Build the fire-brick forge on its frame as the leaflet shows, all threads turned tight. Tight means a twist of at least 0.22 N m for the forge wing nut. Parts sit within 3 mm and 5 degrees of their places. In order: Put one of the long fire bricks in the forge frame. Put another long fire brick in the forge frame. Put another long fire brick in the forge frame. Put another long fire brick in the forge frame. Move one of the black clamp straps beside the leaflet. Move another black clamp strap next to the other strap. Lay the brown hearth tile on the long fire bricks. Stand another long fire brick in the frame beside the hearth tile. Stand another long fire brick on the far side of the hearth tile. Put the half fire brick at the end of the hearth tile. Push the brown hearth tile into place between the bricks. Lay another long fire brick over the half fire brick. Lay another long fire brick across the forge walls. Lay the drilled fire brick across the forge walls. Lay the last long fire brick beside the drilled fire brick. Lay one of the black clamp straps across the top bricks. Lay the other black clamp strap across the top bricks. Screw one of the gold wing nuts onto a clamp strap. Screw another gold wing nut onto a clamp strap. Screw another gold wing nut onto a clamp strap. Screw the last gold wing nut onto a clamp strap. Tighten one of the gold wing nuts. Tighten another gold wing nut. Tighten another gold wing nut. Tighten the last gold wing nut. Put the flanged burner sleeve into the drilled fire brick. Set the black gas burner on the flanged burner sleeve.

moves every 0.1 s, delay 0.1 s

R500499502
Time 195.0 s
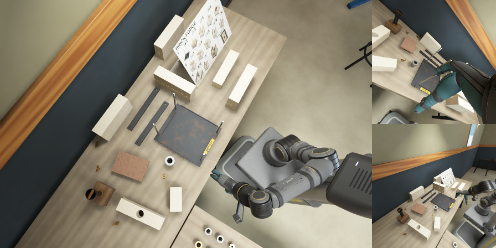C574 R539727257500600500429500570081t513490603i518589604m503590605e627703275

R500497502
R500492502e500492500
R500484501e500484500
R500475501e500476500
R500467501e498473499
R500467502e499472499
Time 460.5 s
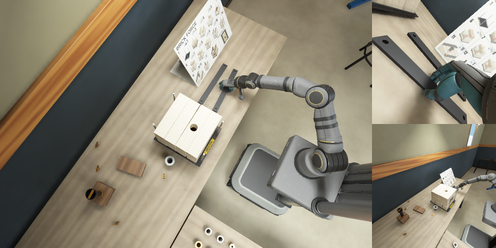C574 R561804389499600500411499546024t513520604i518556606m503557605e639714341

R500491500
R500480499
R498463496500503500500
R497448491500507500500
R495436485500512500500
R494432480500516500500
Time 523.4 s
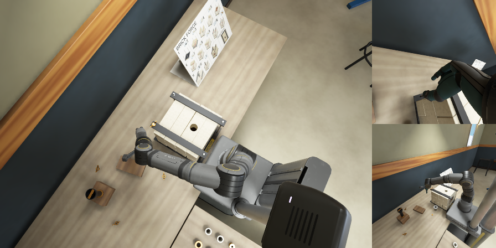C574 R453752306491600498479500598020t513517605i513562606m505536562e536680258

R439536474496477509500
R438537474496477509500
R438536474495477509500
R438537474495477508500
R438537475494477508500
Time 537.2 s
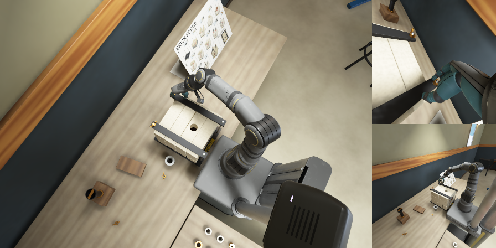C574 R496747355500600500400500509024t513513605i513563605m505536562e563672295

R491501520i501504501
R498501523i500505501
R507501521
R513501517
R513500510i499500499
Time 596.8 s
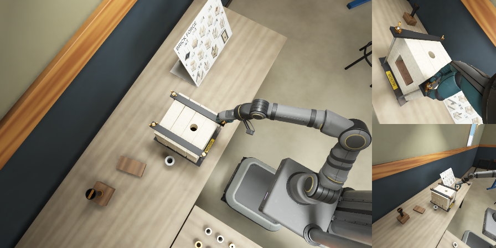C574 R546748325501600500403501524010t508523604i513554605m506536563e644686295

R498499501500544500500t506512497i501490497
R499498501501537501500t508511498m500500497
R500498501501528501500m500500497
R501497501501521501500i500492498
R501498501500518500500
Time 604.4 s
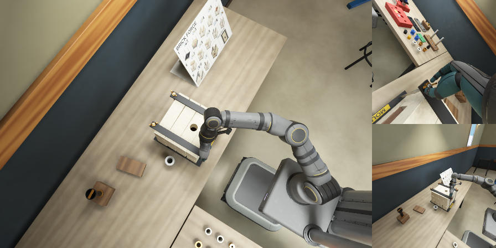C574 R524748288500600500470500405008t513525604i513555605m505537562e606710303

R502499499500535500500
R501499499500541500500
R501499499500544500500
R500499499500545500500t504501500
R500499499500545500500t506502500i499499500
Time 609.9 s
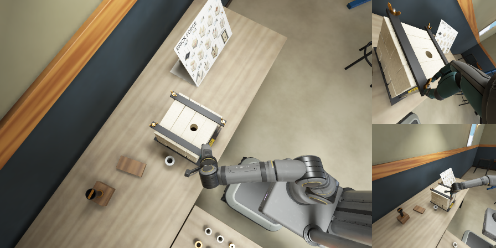C574 R524746289500600500506500600011t513522604i512557605m506537562e602683266

R501489501500480500500
R501492501500479500500
R501495501500476500500
R500497501500475500500
R500498501499475500500
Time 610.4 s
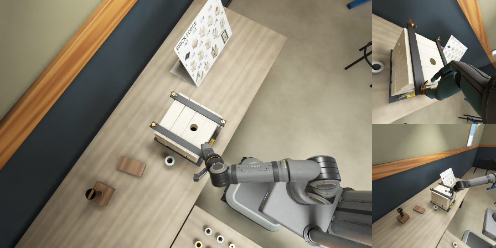C574 R524742289500600500477500597011t513522604i513556605m506537562e610679265

R500498500499475500500
R501498501499475500500
R501499501500475501500
R500499501500475501500
R500499501500475501500
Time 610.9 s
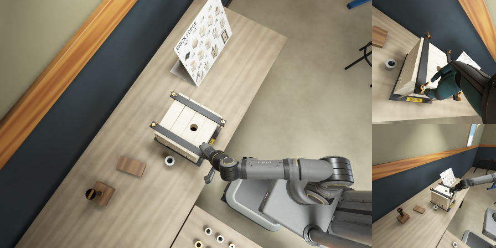C574 R524741289500600500445500583011t513522604i513556605m506537562e617675264

R500499501500475500500
R500499501500475500500
R500499501500475500500e510498506
R500499501500475500500
R500500501500480500500
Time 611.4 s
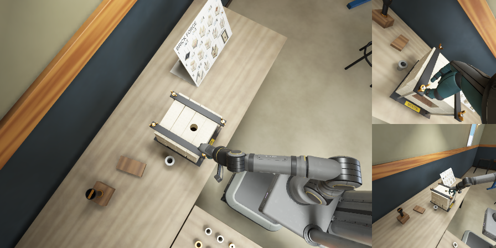C574 R524741288500600500420500560011t513522604i513556605m506537562e622674264

R500500501
hold
hold
hold
hold
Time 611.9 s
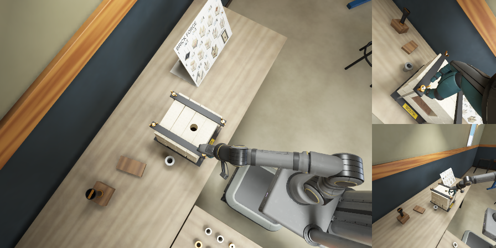C574 R524741288500600500411500545011t513522604i513556605m506537562e623674266

R500500501500492500500
R500500501499485500500
R500500501499478500500
R500499501500476500500
R500499501500475500500
R500499501500475500500
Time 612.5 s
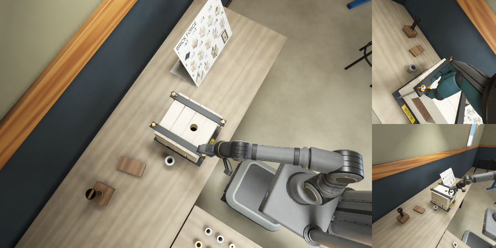C574 R524741288500600500404500527011t513522604i513556605m506537562e624674269

R500499501500474500500
R500500501500474501500
R500500501499474501500
R500499501499475501500
R500499501500475500500
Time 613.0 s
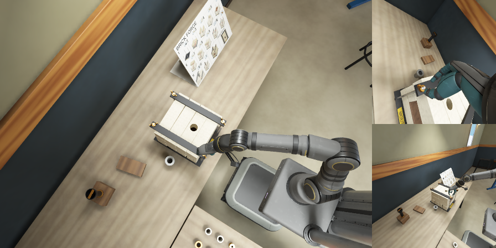C574 R524741288500600500400500496011t513522604i513556605m506537562e625677279

R500499501500475500500
R500500500500475500500
R500500501500475500500
R500500501500475500500e490523526
R500500500500474500500
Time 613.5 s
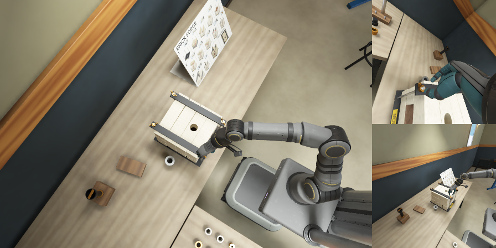C574 R524741289500600500409500459011t513522604i513556605m506537562e624684290

R500500500499474500500
R500500500499475500500
R500501501500475500500
R500501500500475500500
R500501500500475500500
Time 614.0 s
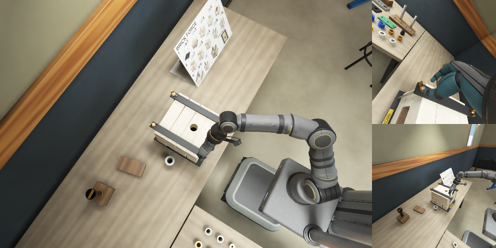C574 R524741289500600500429500430011t513522604i513556605m506537562e618693298

R500501500500475500500
R500501500500475500500
R500502500500476500500
R500504500500479500500
R500505500500484500500
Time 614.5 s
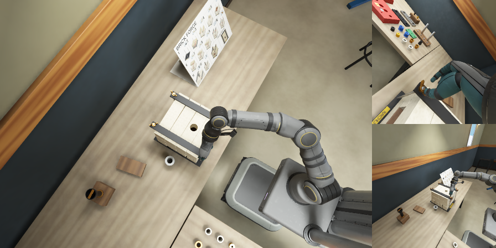C574 R524741288500600500457500410011t513522604i513556605m506537562e609701299

R501505500500490500500
hold
R501501501
hold
hold
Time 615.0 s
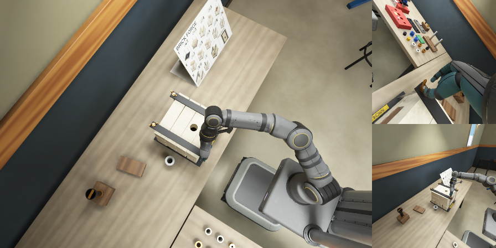C574 R524743288500600500471500404011t513522604i513556605m506537562e605704299

R500499500500508500500t500502500i500498500
R500499500500516500500t501503499i501496499
R500499501500523500500t500501500i500498500
R501499501500525500500t500502499i500497499
R501500501500526500500t500506499i500494499m500500498
R501500501500526500500t500500501i500499500m499500500
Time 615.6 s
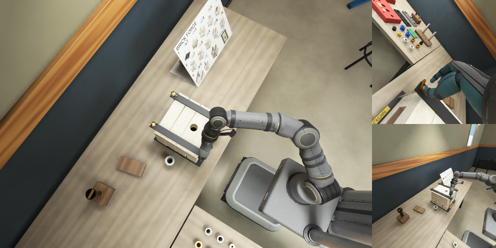C574 R524743288500600500452500412008t513524604i513553605m506537562e611700300

R500500501500526500500t500503500i500497500m500500499
R500499501500526500500t500497501i500504501m500500501
R500499501500526500500
R500499500500526500500
R500500500500526500500
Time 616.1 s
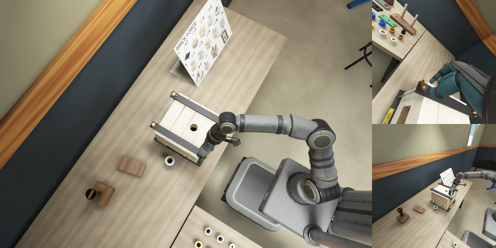C574 R524743289500600500424500435006t513526604i513552605m505537562e619692297

R500500501500526500500
R501500501500526500500
R501499501500526500500
R500499500500526500500
R500499501500526500500
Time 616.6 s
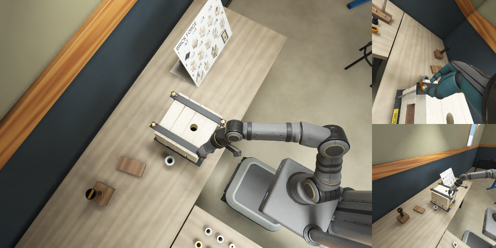C574 R524743289500600500406501465008t513525605i513554605m505537562e624683288

R500500501500526500500
R500500501500526500500
R500500501500526501500
R500499500500526501500
R500499501500526500500
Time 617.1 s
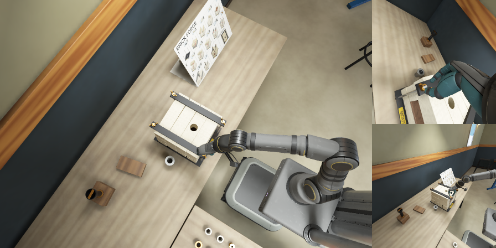C574 R524743289501600500400501497008t513525605i513554605m505537562e624677277

R500499500500526500500
R500499501500526500500
R500500501500525500500
R500503501500518500500
R500508501
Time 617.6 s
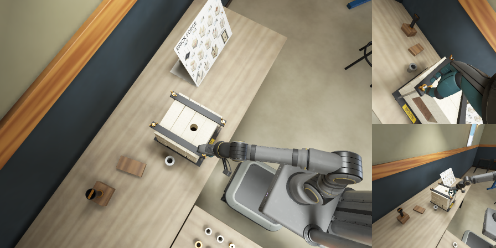C574 R524743289500600500405500532008t513525605i513554605m505537562e623674267

R500511501
R500512501
R500509500
R500505500500501500500
R500502499500508500500
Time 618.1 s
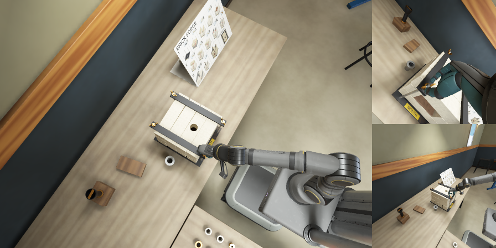C574 R524746289500600500410500544008t513525605i513554605m505537562e622674266

R499500498500517500500
R498500498500527500500
R498499500501536500500
R498499501501541500500
R498499501501544500500e477509500
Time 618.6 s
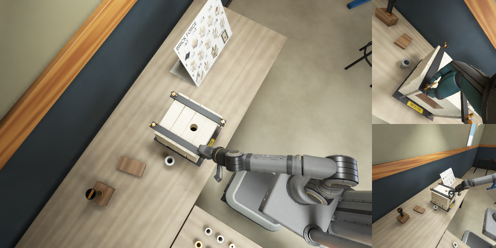C574 R524747288501600499423501564009t511524605i513554605m505537562e619674264

R498499501501545500500i499500500
R499499502501545500500t506502500
R500500503501545500500t509503500
R501500503501544500500t513503500i498501500
R501499501500499500500t517503501
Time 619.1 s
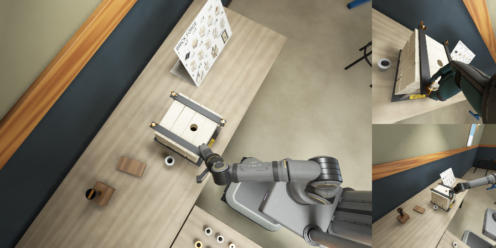C574 R523747288500600500472500596008t499524603i515553605m505537562e609679265

Rt523502502i496503500
R503499500t527502502
Rt526503501i495503500
Rt526504501i495503500
Rt529503500i495504500
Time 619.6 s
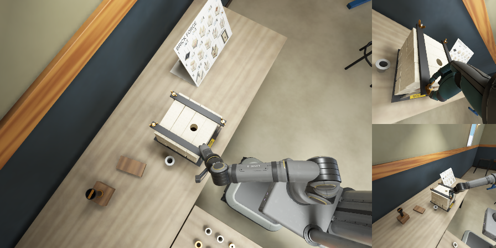C574 R523747288500600499470501595008t500524603i515553605m505537562e609679264

R501499501500498500500t530502500i494506500
R501500501501492500500t532502499
R502500501501488500500t530502499i493506499
R502500501501485500500t531503499i493507500
R501500502501485500500t531503499i493507500
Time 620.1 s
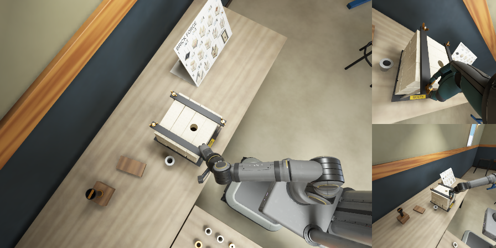C574 R523747288500600499461500592009t503524603i514554605m505537562e611678264

R501499502501484499500t531503498i492507500
R501499501501484499500t530503498
R501499501501484499500i493508500
R501498501501484500500i493508500
R501496502501482500500i493509500
